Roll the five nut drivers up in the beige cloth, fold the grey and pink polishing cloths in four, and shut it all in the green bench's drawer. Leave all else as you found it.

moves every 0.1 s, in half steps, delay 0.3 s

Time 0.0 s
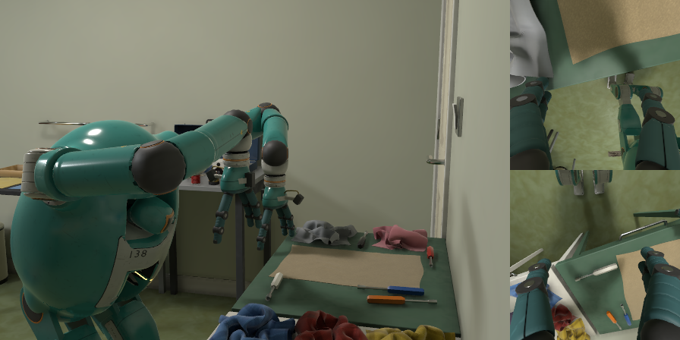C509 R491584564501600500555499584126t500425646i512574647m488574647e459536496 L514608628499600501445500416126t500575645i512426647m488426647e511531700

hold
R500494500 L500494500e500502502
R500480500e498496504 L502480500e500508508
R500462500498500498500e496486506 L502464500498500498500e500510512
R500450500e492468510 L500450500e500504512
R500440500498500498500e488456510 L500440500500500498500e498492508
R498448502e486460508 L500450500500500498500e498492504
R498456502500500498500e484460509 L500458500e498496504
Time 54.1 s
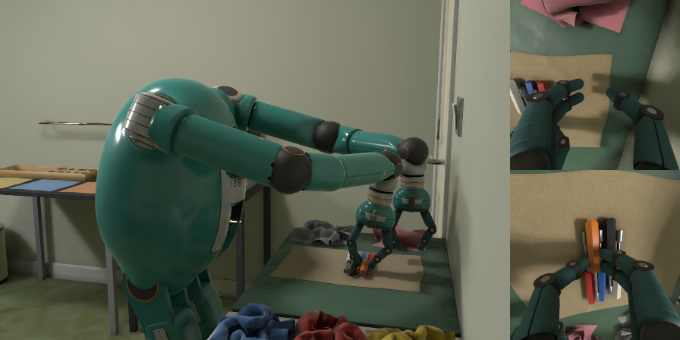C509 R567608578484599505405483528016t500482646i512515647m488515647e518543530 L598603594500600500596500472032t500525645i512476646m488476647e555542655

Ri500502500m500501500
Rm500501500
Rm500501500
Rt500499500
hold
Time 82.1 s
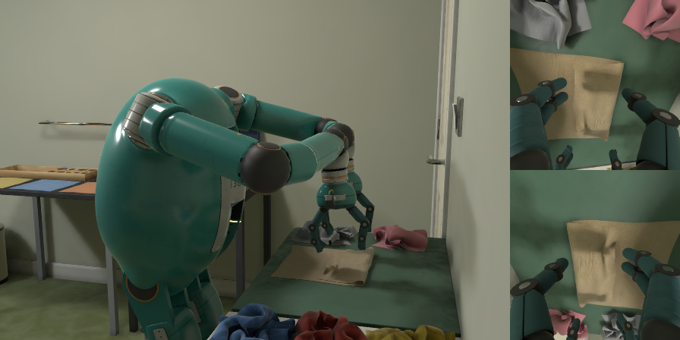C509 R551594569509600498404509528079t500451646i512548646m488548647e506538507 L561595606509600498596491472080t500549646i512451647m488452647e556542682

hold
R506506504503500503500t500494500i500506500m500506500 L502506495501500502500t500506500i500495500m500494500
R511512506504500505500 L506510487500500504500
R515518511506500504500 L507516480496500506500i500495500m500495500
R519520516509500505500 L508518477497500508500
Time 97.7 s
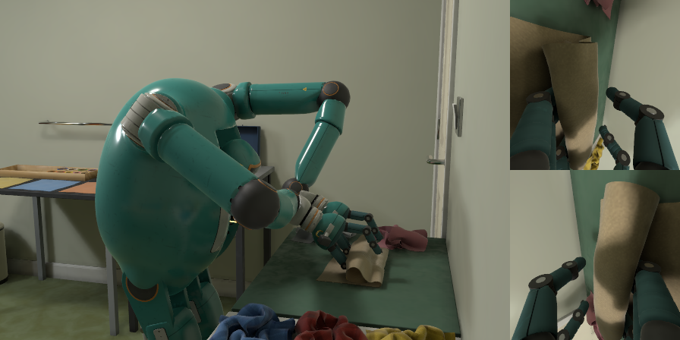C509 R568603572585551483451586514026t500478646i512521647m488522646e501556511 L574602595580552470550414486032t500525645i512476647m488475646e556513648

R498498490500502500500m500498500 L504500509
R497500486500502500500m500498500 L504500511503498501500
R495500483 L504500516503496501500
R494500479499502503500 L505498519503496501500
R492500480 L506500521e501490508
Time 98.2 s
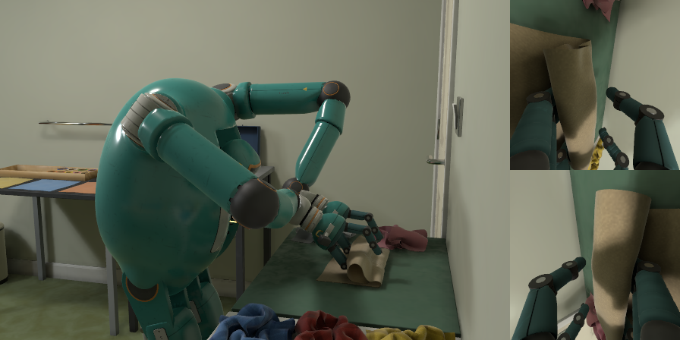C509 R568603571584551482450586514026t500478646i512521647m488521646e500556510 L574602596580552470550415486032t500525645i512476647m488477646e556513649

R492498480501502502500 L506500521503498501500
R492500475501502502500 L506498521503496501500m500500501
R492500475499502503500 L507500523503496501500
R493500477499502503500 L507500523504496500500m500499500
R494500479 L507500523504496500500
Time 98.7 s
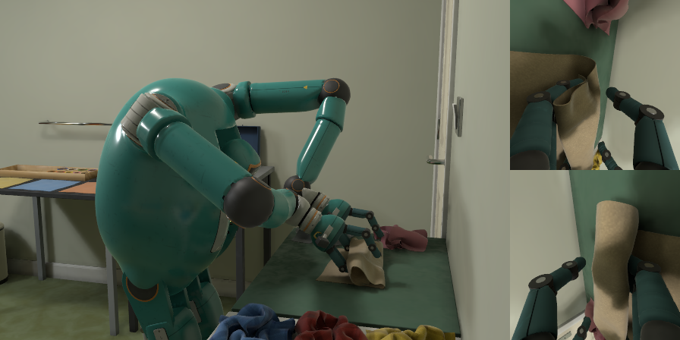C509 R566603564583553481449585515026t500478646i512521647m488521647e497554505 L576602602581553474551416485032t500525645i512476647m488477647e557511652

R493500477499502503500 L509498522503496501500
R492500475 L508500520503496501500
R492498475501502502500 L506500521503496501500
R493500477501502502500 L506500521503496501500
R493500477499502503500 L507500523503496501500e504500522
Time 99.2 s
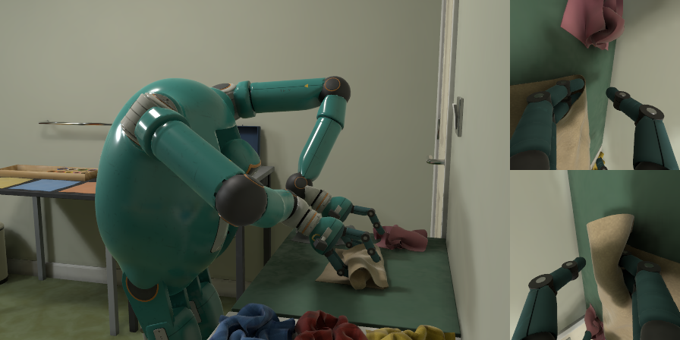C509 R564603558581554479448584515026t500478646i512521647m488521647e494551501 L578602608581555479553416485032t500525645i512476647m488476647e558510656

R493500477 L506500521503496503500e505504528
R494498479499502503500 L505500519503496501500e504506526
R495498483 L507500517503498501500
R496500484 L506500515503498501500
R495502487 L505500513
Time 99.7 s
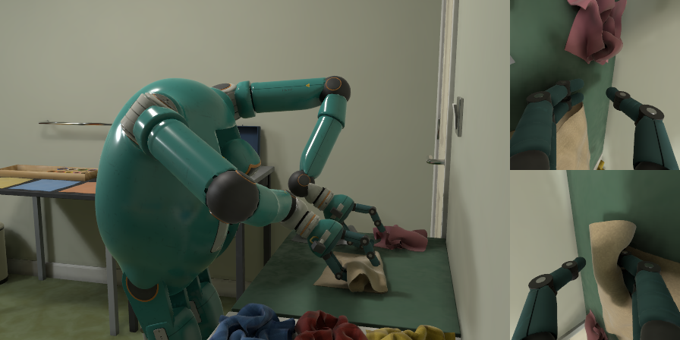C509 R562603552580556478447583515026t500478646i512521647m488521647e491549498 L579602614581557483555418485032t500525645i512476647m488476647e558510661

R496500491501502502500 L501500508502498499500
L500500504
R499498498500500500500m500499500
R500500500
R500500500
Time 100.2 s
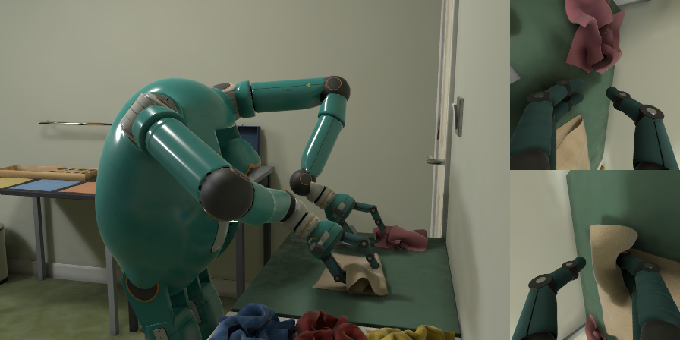C509 R561603549579557477446582516026t500478646i512521647m488521647e488548496 L580602617581557486555418484032t500525645i512476647m488476647e559510664

hold
hold
L499492498500502504500t500503500i500498500m500498500
L499484498500504511500t500511500i500489500m500489500
L497478499501504514500t500519500i500481500m500481500
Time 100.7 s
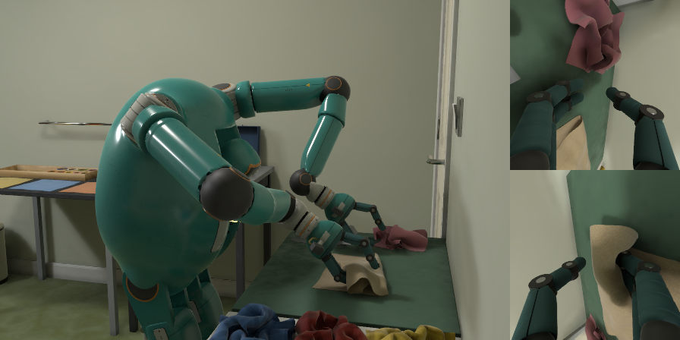C509 R561603549579556477446583516026t500478646i512521647m488521647e488548495 L580602617581557486555418484032t500525645i512476647m488476647e559510664

L495476498502504516500t500525500i500475500m500475500
L494470496502504521500t500523500i500476500m500477500
L493466492501506523500
L489472483499502524500e493468531
L485482472499498524500i500497499
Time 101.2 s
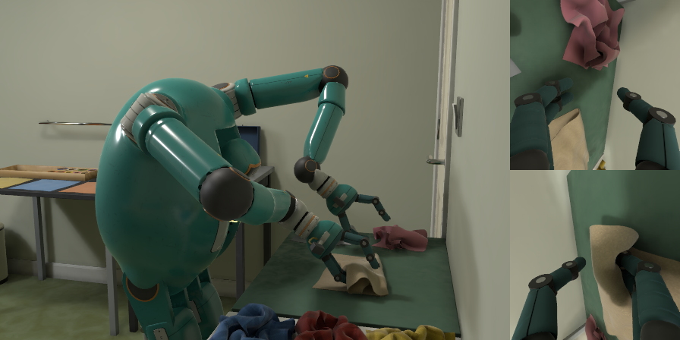C509 R561603549579556477446583516026t500478646i512521647m488521647e488548495 L579597616572568483565427481080t500550646i512452647m488452647e557500670

L482492460499494524500
L482496449499490524500
L479502446499488524500
L477502447499488524500e495496455
L477502447499488524500e493496455
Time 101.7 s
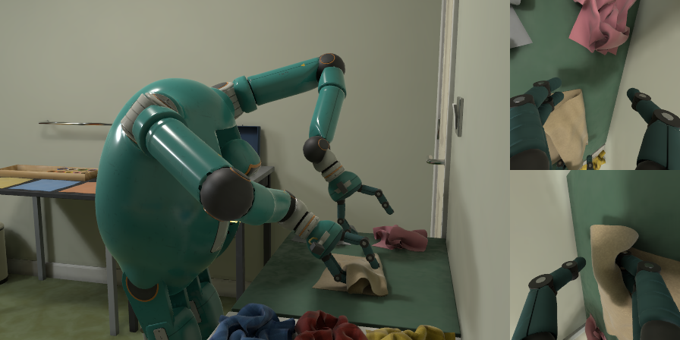C509 R561603549579556477446583516026t500478646i512521647m488521647e488548495 L575593608555582484581443484095t500557646i512444647m488445647e556494670

L477502447499488524500
L478504449499488524500
Rm500499499 L480504448499488524500
L480502450498490522500
L481502452500490522500
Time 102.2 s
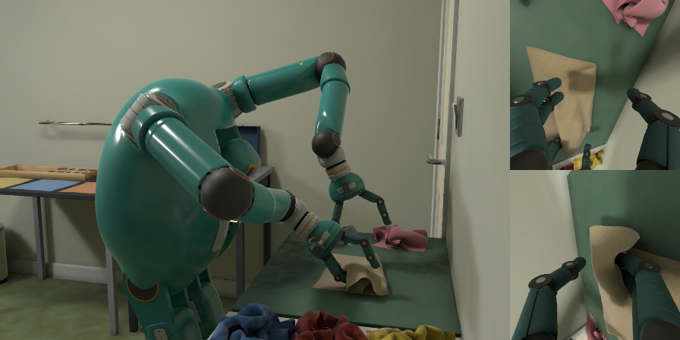C509 R561603549579556477446583516026t500478646i512521647m488521647e488548495 L568594593537592488593463495095t500557646i512444646m488445647e555494659

L481504458499490520500
Rm500499500 L484502463498492518500
L488502470499494513500
L491502478500496511500
L495500487
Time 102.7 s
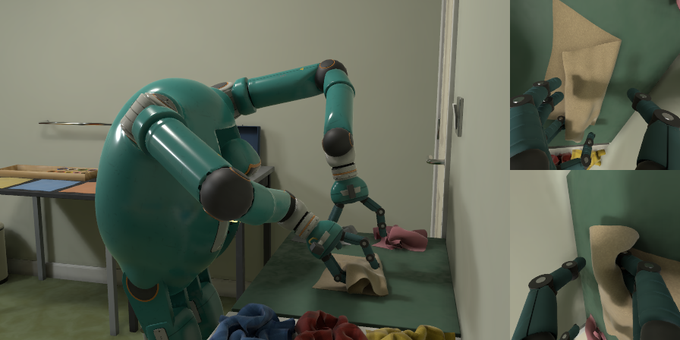C509 R561603549579556477446583516026t500478646i512521647m488521646e488548495 L563594581519598490598481504095t500557646i512444646m488445647e555500651

Rm500499500 L497500497499498503500
Le499494498
hold
hold
hold
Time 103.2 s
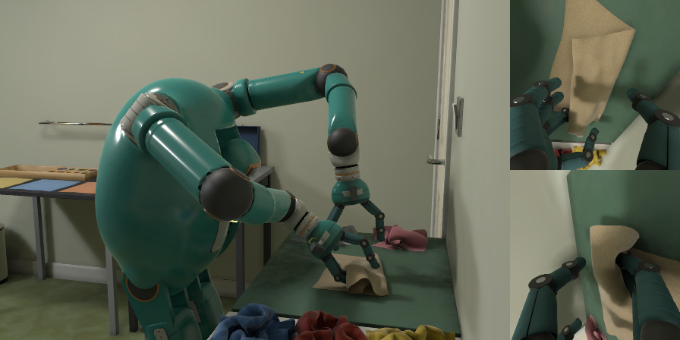C509 R561603549579556477446583516026t500478646i512521647m488521646e488548495 L561594578514599490599487507095t500557646i512444646m488445647e555502649

hold
L503500501
hold
hold
hold
L499504498501502502500t500493500i500509500m500507500
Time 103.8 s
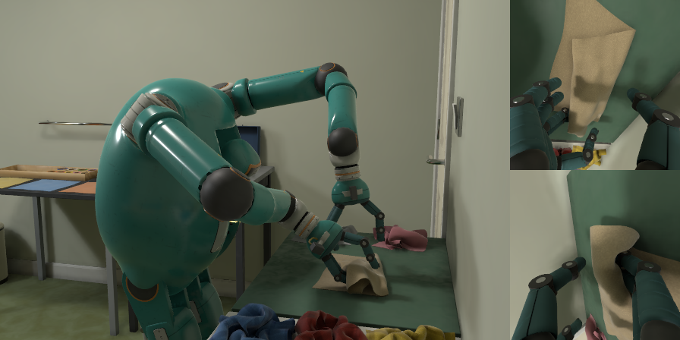C509 R561603549579556477446583516026t500478646i512521647m488521647e488548495 L562594578514598490599487507095t500557646i512444646m488445647e554501649

L498512494501504504500i500512500m500511500
L495518493502504506500
L494522491500506506500t500493500m500504500
L494524491501506508500t500503500i500501500
L494526491501506508500t500499500i500504500m500503500
Rm500498500 L494526491503504507500t500498500i500501500m500502500
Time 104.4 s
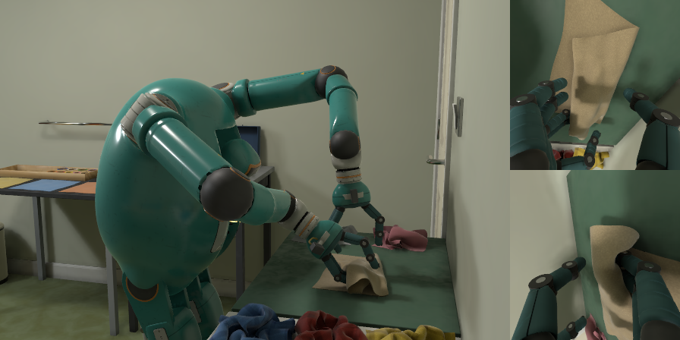C509 R561603549579556477446583516026t500478646i512521647m488521647e488548495 L561597577511599491599490504079t500550646i512455646m488454647e555505648

L495526493502504506500t500495500
L496528495i500502500m500502500
L499528498i500499500m500500499
Rm500499500 L499524498t500498500i500503500m500502500
L497518499t500499500i500499500m500499500
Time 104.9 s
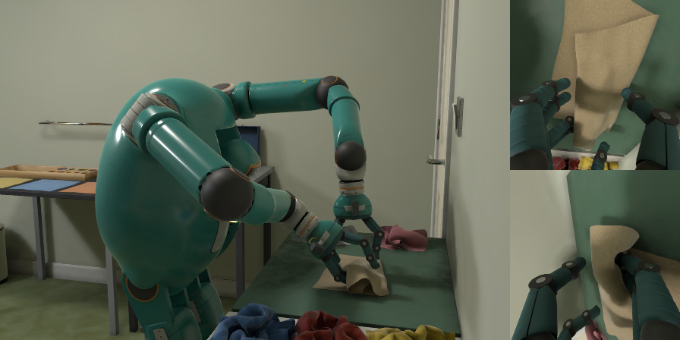C509 R561603549579556477446583516026t500478646i512521647m488521647e488548495 L559604575504600492600496499073t500547646i512457646m488456647e555512645

L498516501
hold
Lt500502500
Lt500503500
hold
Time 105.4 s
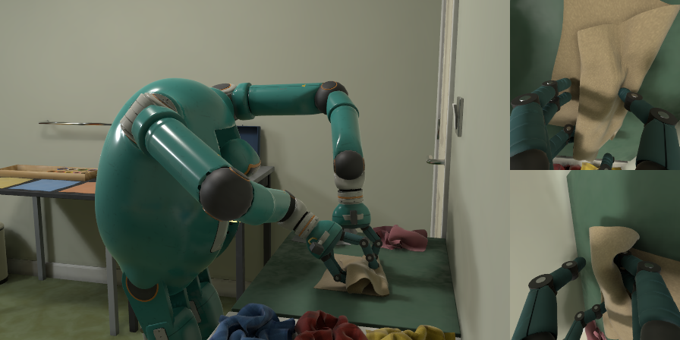C509 R561603549579556477446583516026t500478646i512521647m488521647e488548495 L559608574505600491600495499069t500543645i512457646m488457647e554514644

Lt500501501i500501500m500501500
Lt500491501i500509500m500509500
Rm500499499 Lt500488501i500512500m500512500
Lt500501500i500512500m500512500
Lt500504500i500512500m500512500
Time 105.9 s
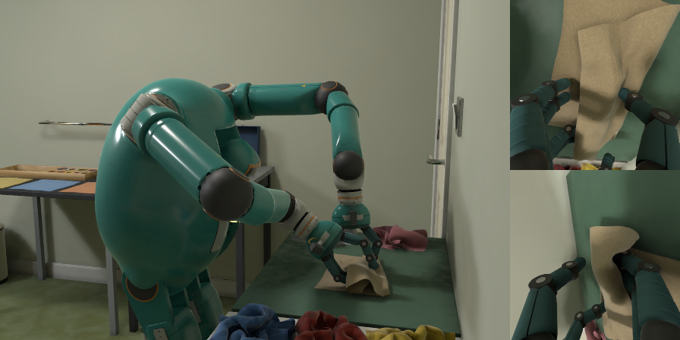C509 R561603549579557477446583516026t500478646i512521647m488521647e488548495 L559608574505600491600495499069t500543645i512457646m488457647e554514644

Li500512500m500512500
Li500512500m500513500
Li500512500m500513500
Lt500496500i500501500m500502499
Lt500490499i500501499m500503498
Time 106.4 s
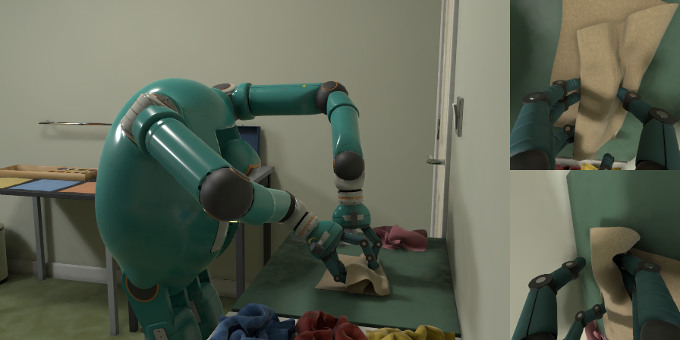C509 R561603549579556477446583516026t500478646i512521647m488521646e488548495 L559608574505600491600495499049t500541645i512475647m488474647e554514644

Li500501499
Lt500491500i500502499
Lm500504499
Lt500494500i500502499m500504499
L501502502t500495499i500504499m500505499
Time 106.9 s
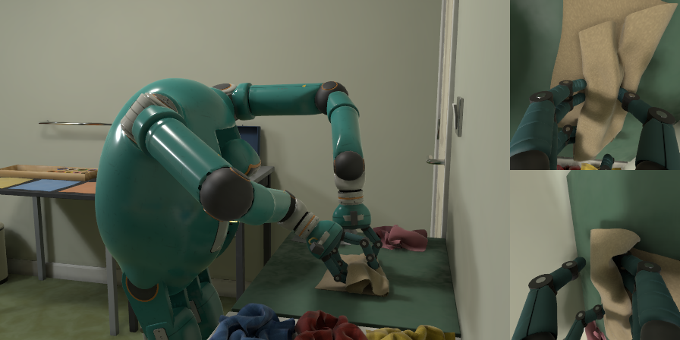C509 R561603549579556477446583516026t500478646i512521647m488521646e488548495 L559608574505600491600495499041t500537645i512480646m488479646e554514644

Lt500494499i500504499m500506499
Lt500494499i500505499m500506499
Lt500493499m500507498
hold
Rm500498500 Lt500495500i500502500m500506499
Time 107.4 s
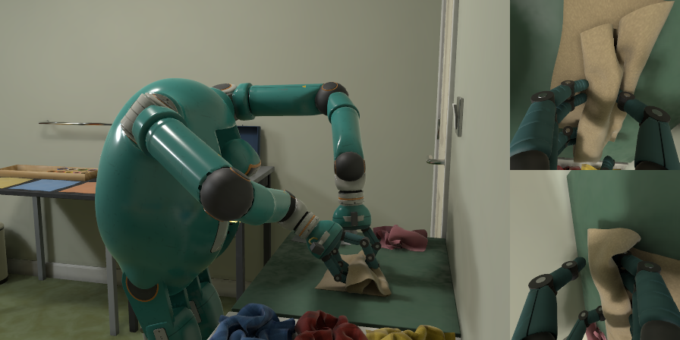C509 R561603549579556477446583516026t500478646i512521647m488521646e488548495 L559609574504600492600496499031t500531644i512484645m488481646e555514644

Lt500497500i500501500m500504499
Lm500505499
Li500502500
hold
hold
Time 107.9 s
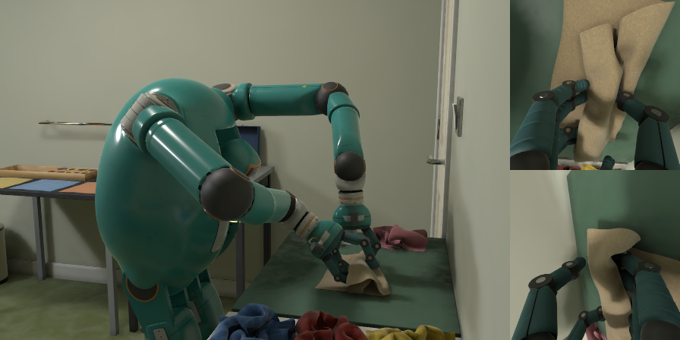C509 R561603549579556477446583516026t500478646i512521647m488521647e488548495 L559609574504600492600496499030t500530645i512484645m488482646e555514644

R501498502 L501498502t500496500
R500498504500502500500 L501494504
R500498506500504500500 L504492505500502500500i500502500m500506499
R499498509501506502500 L506494504500504500500t500494499i500503500m500507499
R500498511501506502500 L509498505500508500500t500494498i500504499m500507498
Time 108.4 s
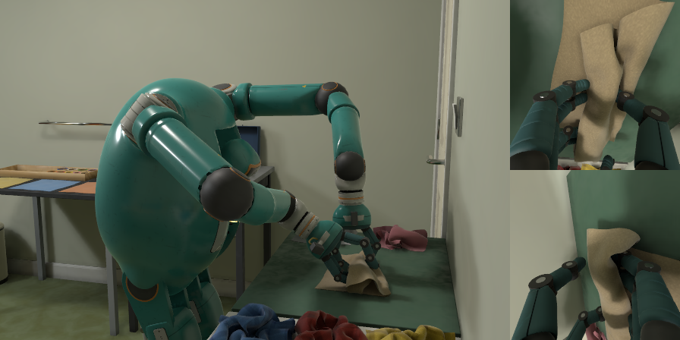C509 R561603549579556476446583516026t500478646i512521647m488521647e489548496 L559608574504600492600496499029t500530645i512485646m488482646e555514645

R500500511501508502500 L511500506500508500500t500493499i500505499m500507499
R500500511501508502500m500499500 L512500508500510500500t500493498i500506498m500507498
R501500513501508502500 L512500508500510500500t500493499i500505499
R501500513501508502500m500499499 L513502510500510500500t500493499i500505499m500508498
R500500511501508502500 L512502508500510500500t500494499m500507498
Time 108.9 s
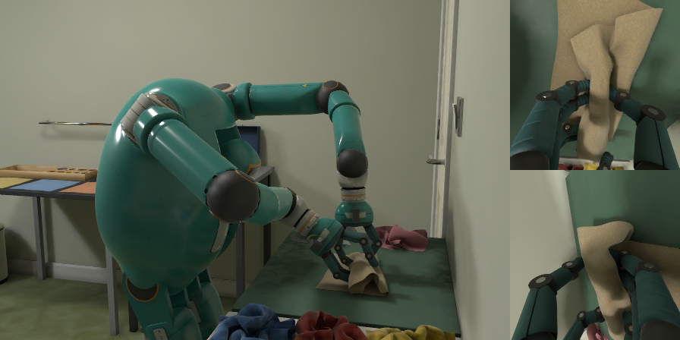C509 R561602551577558472446582519026t500478646i512521647m488521647e492550499 L561607576504600491600496493018t500524644i512489645m488487646e555513647

R500500511501508502500 L512502508500510500500t500494499i500505499m500507499
R501500513501508502500 L512502508500512500500
R501500513501508502500 L513502510500512500500t500500501i500501501m500503500
R501500513501508502500 L514504509500510500500m500503500
R499500513503508501500 L514504509502510499500t500499500i500501500
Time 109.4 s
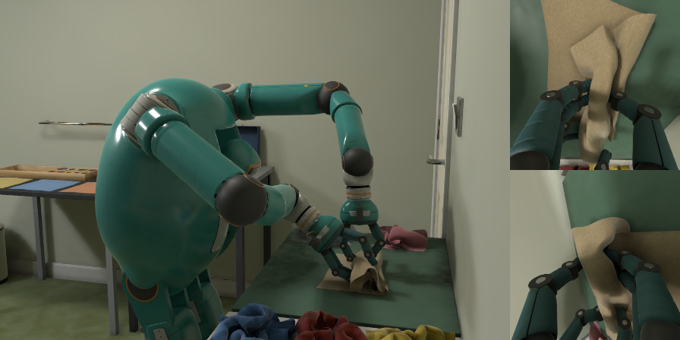C509 R561602554574559467446581524026t500478646i512521647m488521647e496553504 L564607578503600490598496483008t500518644i512494644m488492645e556514650

R498500511503508501500 L513504510502510499500i500502500m500504500
R500500511501508502500 L512504508500510500500m500504499
R502500510501508502500 L514502508499510498500t500499500
R502500510501508502500 L514504508499508498500i500501500m500503499
R499500509500506500500t500501500 L509504507500506500500t500501500
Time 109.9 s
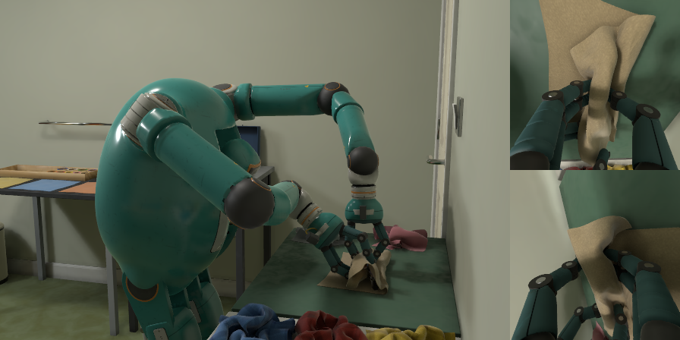C509 R561602557570560463447580529026t500478646i512521647m488521646e498555508 L567607580502600491596496474008t500519644i512494645m488493646e557515652

R500500506500504500500 L507502506500506500500i500499500m500501500
R500500506501504502500 L506502504502506499500t500501500
hold
Rm500498500 L502502499500500500500
L500502500
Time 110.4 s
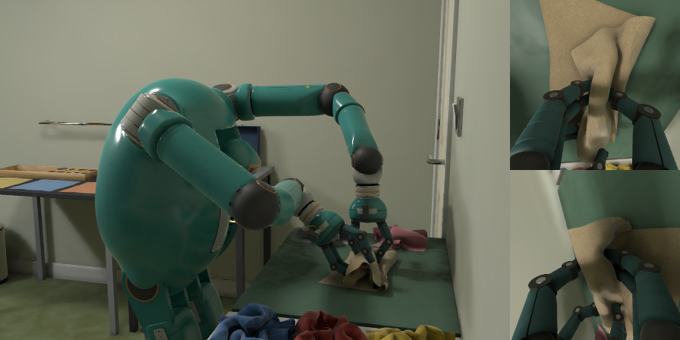C509 R561602559567561458448579532026t500478646i512521647m488521646e501557512 L570607582502599490594495466009t500520644i512494646m488494646e558515654

hold
hold
Rm500497499
hold
Rt500493499i500507500m500505499 Lt500501501i500499501m500498501
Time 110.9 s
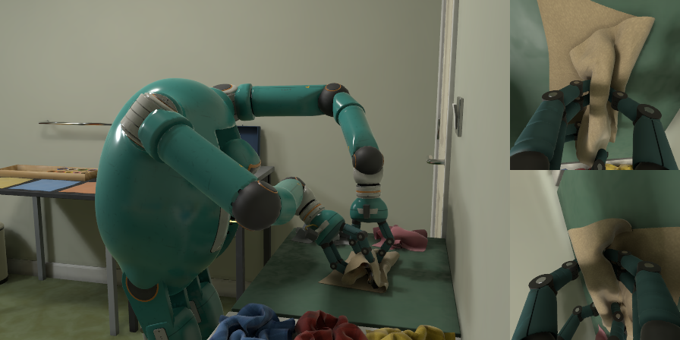C509 R561602559566562458448579533026t500478646i512521647m488522647e501557512 L570607582502599490594495466010t500520645i512493646m488494646e558515654

R500500500501500502500t500489499i500509500m500509499 Lt500504501i500491501m500491501
R500500500503500503500m500510500 Lt500507501i500483501m500482501
R498502501503498503500t500496500m500506500 Lt500507500i500481500m500480500
R498502501501498504500
R498502501502500506500 Lt500503500
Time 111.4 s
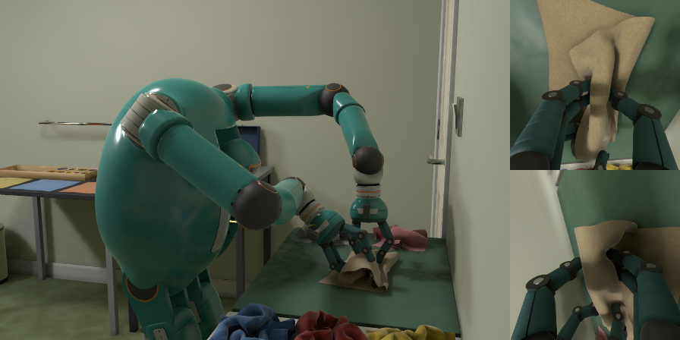C509 R561602559566562458447578533035t500473645i512526647m488525646e501557512 L570607582502599490594495466013t500522645i512491647m488492647e558515654

R498502501505500507500
R498502501505498507500
R498502501505498507500
R498502501505498507500
R496502501506498509500
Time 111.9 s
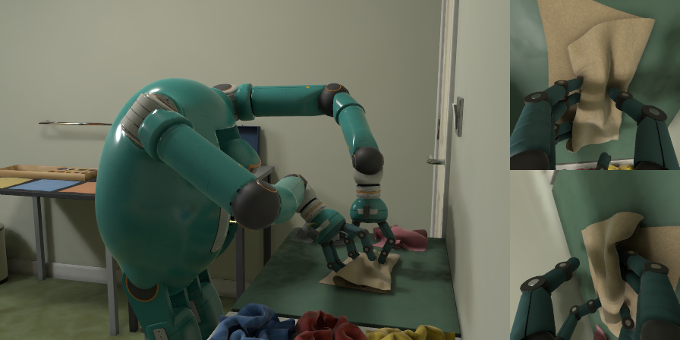C509 R560603560563567461443574535044t500469645i512530647m488531646e501556511 L570607582502599490594495466039t500529645i512473647m488472647e557515654

R496502501506498509500
R498502501506498509500
R498504501506498509500
R498504501506498509500
R498502501506498509500
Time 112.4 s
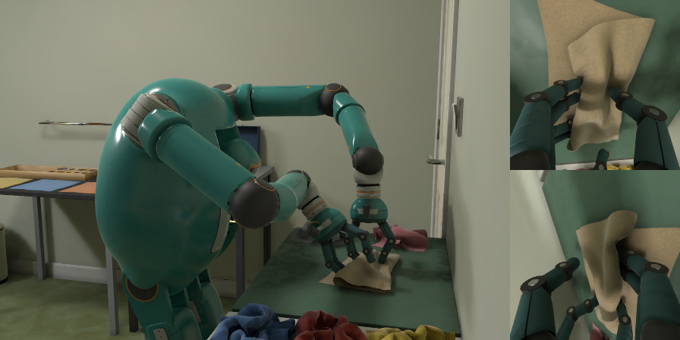C509 R559604560559573465437568537044t500469645i512530647m488531646e500555510 L570607582502599490594495466039t500529645i512472647m488472647e557515654

R496502501506498510500
R496502501506498510500 L500498500
R499502503506498509500
R499502503506498509500
R496502501506498509500
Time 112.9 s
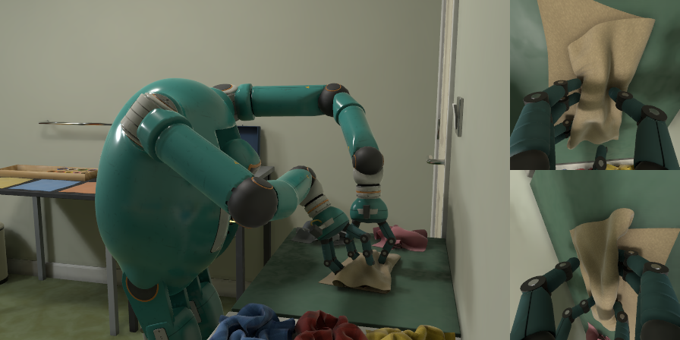C509 R559604561553580471431560539044t500469645i512530647m488531646e499554508 L570607582502599490594495466039t500529645i512472647m488472647e557515654

R496502501504496509500
R496502501504496509500
R496502501506498509500
R494502502506498509500
R494502502506498509500
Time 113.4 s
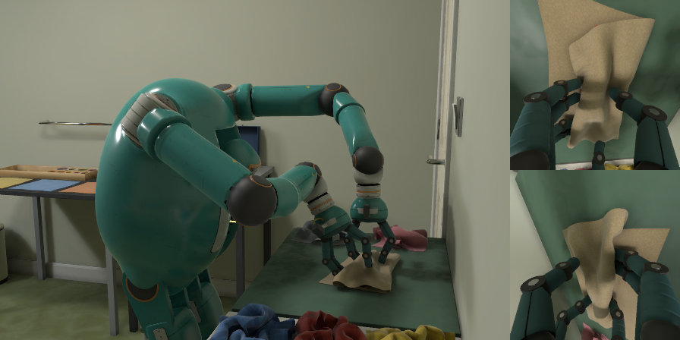C509 R558605561547585475425553540044t500469645i512530647m488531646e499553507 L570607582502599490594495466040t500529645i512472647m488472647e557515654

R494502502504498509500
R495502504504498509500
R495500504506498509500
R495500504506498509500
R494502502504498511500
